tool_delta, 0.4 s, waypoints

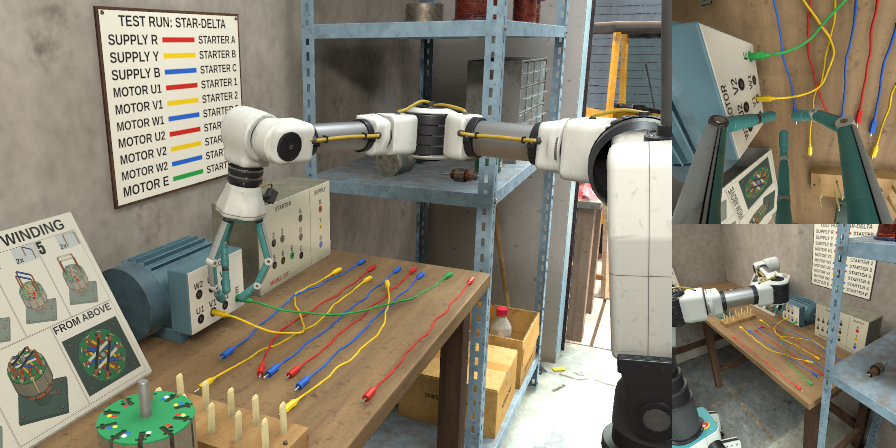R -192 426 1082, -17 98 3, 46 10 -88, 28, tips 0 -20 199, 17 10 199, -18 10 200. Base. Camera 533, 0 27 96, 100 1 0

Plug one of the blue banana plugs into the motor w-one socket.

R496514509485501439501t500499500i500500500m500501500 B500500500
